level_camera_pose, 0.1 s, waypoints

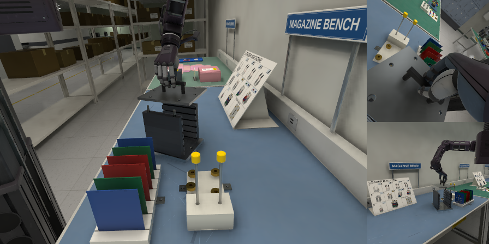R -44 169 644, 2 100 0, -28 0 -96, 5, tips 14 28 105, 19 46 106, 3 45 105, -10 44 102, -23 42 92. Base. Camera 415, -2 43 90, 100 6 0
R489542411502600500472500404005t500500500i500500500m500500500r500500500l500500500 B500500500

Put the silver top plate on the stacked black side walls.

R485545416502600499466500406000t501516494i498491496m500498499r500497499 B500499500
